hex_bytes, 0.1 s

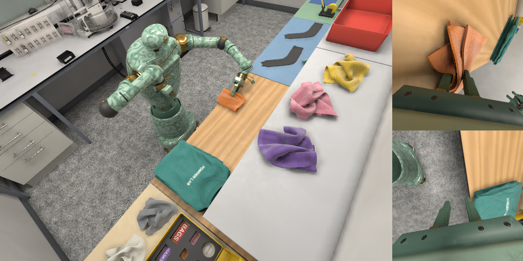R -252 824 766, 21 97 -15, 78 -26 -57, 34. L 139 1024 977, -48 62 -62, -36 -78 -51, 26. Base. Camera 1054, -10 82 56, 99 12 0

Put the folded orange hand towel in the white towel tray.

800800800800800800B028057D775C81D7FF7FEC47800800800
